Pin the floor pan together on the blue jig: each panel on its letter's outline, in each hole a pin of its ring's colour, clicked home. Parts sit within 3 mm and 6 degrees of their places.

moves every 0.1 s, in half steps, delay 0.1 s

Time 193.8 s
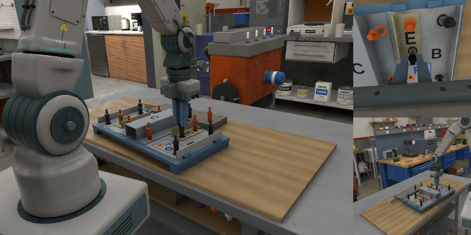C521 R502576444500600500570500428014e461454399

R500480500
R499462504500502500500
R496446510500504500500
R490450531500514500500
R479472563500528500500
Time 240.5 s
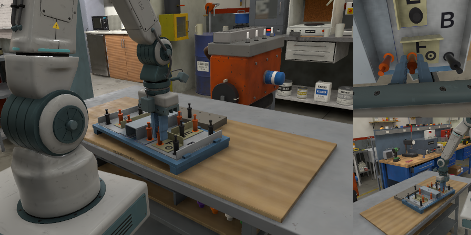C521 R487582434500600501570501428016e456451395

hold
R500516497
R500510497
R500504497
R500498497
R501496499
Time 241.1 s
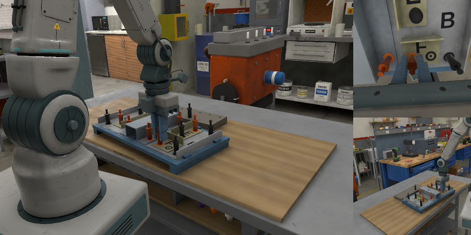C521 R487582434500600501570501429015e456451394

hold
hold
R500500500500500500500
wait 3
R500500500500500500510
hold
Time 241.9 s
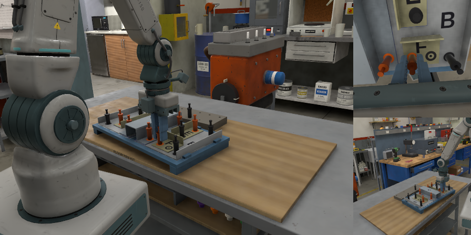C521 R487582434500600501570501428015e456451394

hold
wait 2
R501488499
R501472499
R500444500
R500424503
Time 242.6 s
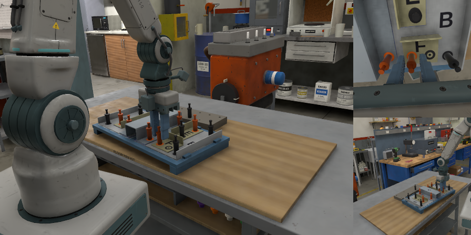C521 R487580433500600501570501428025e454451392

R506430520
R515452539
R529480574497500500500
R539494601497500500494
R546502620
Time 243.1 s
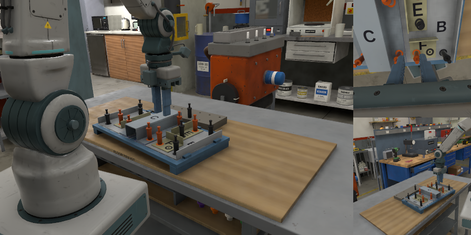C521 R490565441500600500570500428025e451449387

R550502627
R550502627
R550502627
R546504618
R541506605503500500500
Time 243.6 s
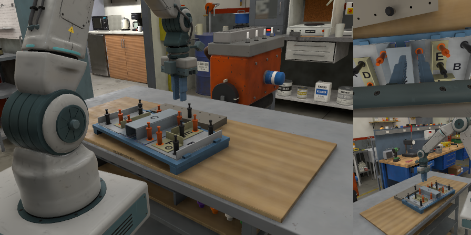C521 R503566473500600499570499428019e462459412

R529520574
R518536542
R507534515
R503520506
hold
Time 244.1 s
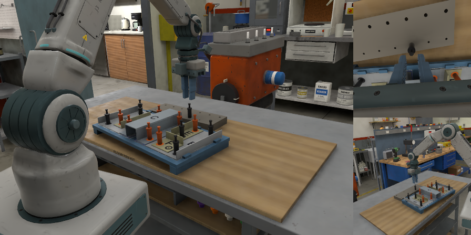C521 R509571489500600500570500428019e469468426

hold
hold
R500506500
R500516500
R500530500
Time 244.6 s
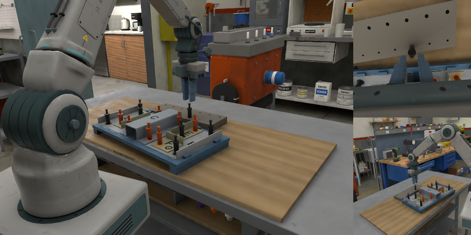C521 R509573490500600500570500428019e469469426

R500536500
R500528500
R500512500
hold
hold
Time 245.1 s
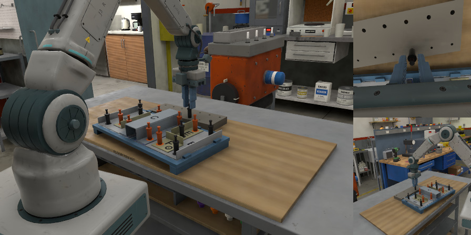C521 R509579490500600500570500428019e470471428

R500500500500500500480
hold
hold
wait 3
R500488500
R500470500
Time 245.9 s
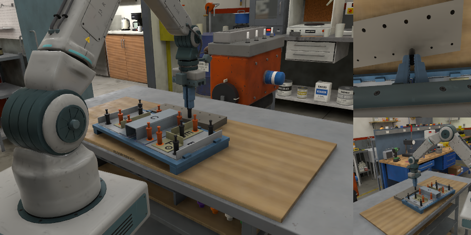C521 R509579490500600500570500428007e470471428

R500438500
R500412500
R500398500
R500402497
R497426480
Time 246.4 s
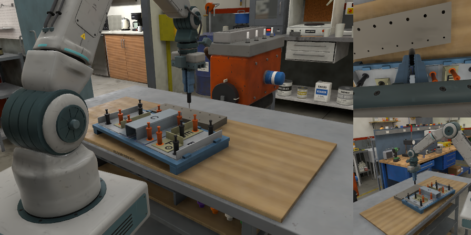C521 R509562490500600500570500428007e467466422

R490454458
R481480424
R473494395
R468498374
R465498368
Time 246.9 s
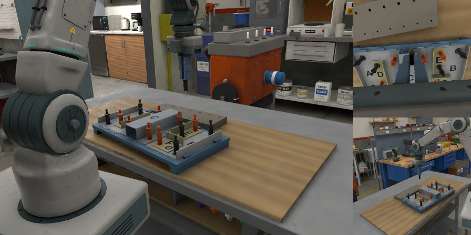C521 R506552476500600501570500428007e461457409

R465500368
R465500368
R467498369
R468500376
R475510402
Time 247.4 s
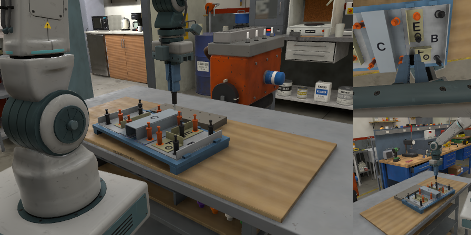C521 R497552442500600501570501428007e449449383

R483524431
R492548465
R497570486
R500572497
R500558500
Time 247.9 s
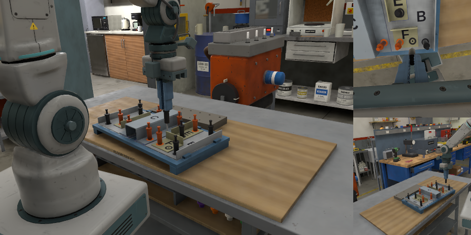C521 R493561426500600500570500429007e446448376

R500532500
R500514500
hold
hold
hold
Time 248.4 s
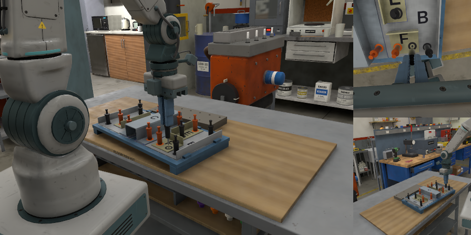C521 R493569426500600500570500428007e450449381

hold
R500502500
R501504499
R501508499
R500512500
R500512500
R500512500
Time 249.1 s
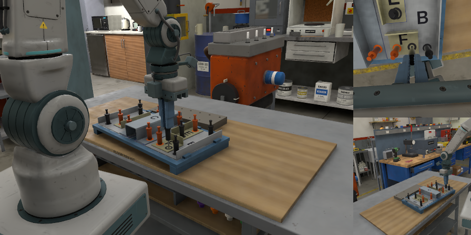C521 R493571426500600500570500428007e450449382

R500512500
R500512500
R500512503
R500512500
R500516500
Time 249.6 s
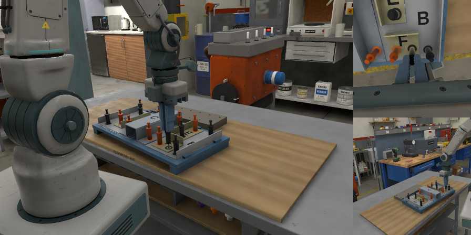C521 R493573426500600500570500428007e452449385

R500516500
R500516500
R500518500
R500520500
R499524499
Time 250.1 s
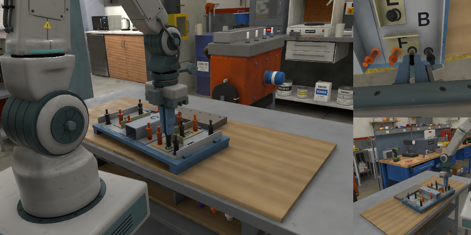C521 R493575427500600501570500428008e453449386

R499524499
R499524499
R499524499
R499528499
R501500501500500500500
